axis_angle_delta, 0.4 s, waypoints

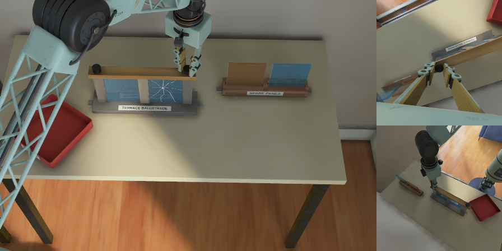R 764 -522 227, 0 0 -100, 48 88 0, 29. Camera -313 -532 1614, 52 0 -85, 2 -100 1

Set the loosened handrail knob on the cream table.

position: 0.0 0.0 0.0; rotation: 0.00 0.00 1.00 38.2; gripper: 2.1
